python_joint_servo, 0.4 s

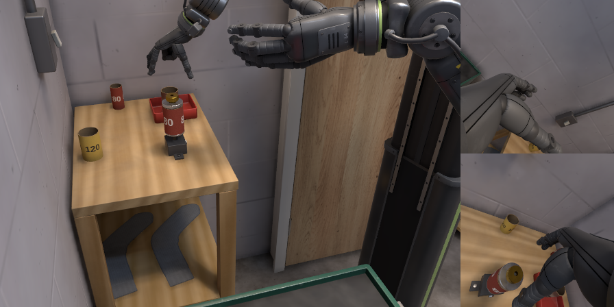R joints 77 83 -105 126 32 -75 107, 413 -396 1078, 1 0 -100, 68 -73 0, 81, tips 13 -11 103, 20 89 104, 5 89 105, -8 34 56, -18 33 50. L joints 17 26 -13 135 48 -57 102, 477 57 1325, 17 -99 2, -95 -16 28, 81, tips 13 10 103, 18 -89 104, 3 -89 105, -11 -90 102, -24 -88 86. Torso joints 933. Base. Camera 811 509 1474, -45 -71 -54, -85 53 0
right.servo_j([1.340, 1.442, -1.836, 2.202, 0.564, -1.316, 1.865])
right.gripper.move(0.081)
right.move_thumb(0.013, -0.011, 0.103)
right.move_index(0.020, 0.089, 0.104)
right.move_middle(0.005, 0.089, 0.105)
right.move_ring(-0.008, 0.034, 0.056)
right.move_little(-0.018, 0.033, 0.050)
left.servo_j([0.301, 0.456, -0.219, 2.348, 0.838, -0.993, 1.781])
left.gripper.move(0.081)
left.move_thumb(0.013, 0.010, 0.103)
left.move_index(0.018, -0.089, 0.104)
left.move_middle(0.003, -0.089, 0.105)
left.move_ring(-0.011, -0.090, 0.102)
left.move_little(-0.024, -0.088, 0.086)
torso.move(0.933)
base.move(0.000, 0.000, 0.000)

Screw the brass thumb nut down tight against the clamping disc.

finish()
